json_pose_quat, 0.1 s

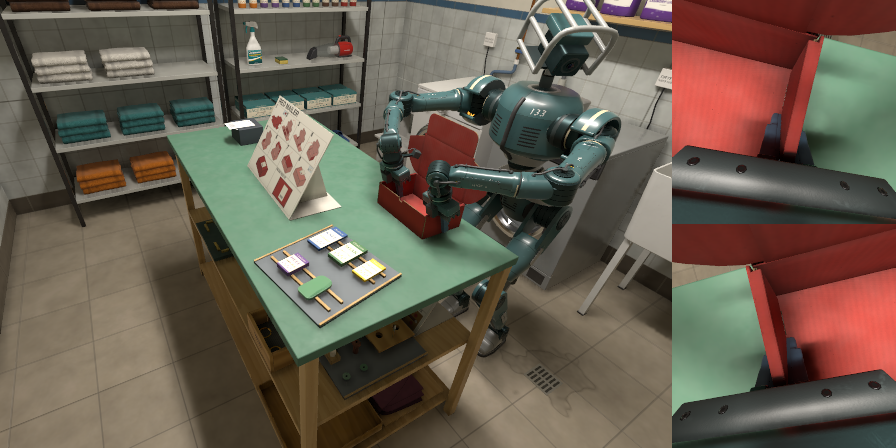R 475 -133 20, -31 1 -95, 2 100 0, 9. L 484 97 21, -32 1 -95, 3 100 0, 10. Base. Camera 1299 750 697, -45 -69 -57, -85 52 4
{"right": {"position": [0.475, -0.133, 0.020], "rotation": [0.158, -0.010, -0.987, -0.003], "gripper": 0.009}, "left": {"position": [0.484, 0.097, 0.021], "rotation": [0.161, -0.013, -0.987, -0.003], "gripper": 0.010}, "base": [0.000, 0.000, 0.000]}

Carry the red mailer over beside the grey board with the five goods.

{"right": {"position": [0.472, -0.133, 0.008], "rotation": [0.175, -0.005, -0.985, -0.003], "gripper": 0.000}, "left": {"position": [0.484, 0.095, 0.008], "rotation": [0.178, -0.013, -0.984, 0.000], "gripper": 0.008}, "base": [0.000, 0.000, -0.001]}
